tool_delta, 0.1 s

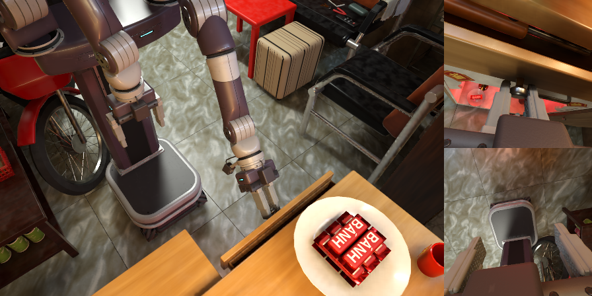R -198 572 495, 0 100 0, -79 0 -62, 94. L 121 712 347, 36 63 -69, -77 -22 -60, 22. Camera 711, 0 79 61, 100 0 0

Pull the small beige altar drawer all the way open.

R499500500500500500500 L470500465501498500479
